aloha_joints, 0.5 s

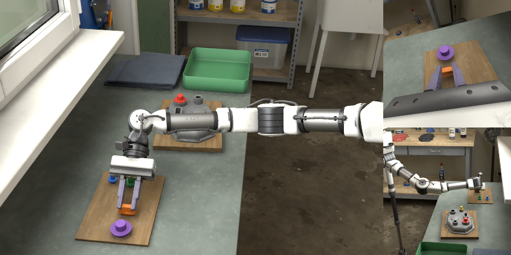R joints 17 68 -70 56 -67 79 -78, 832 281 39, -25 77 -59, 95 31 1, 25. Torso joints 576. Base. Camera 327 957 821, 36 -75 -55, -90 -44 1
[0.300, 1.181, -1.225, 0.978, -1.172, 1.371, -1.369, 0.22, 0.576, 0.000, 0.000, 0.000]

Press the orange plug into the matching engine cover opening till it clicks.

[0.315, 1.224, -1.209, 1.027, -1.157, 1.389, -1.305, 0.00, 0.576, 0.000, 0.000, 0.000]
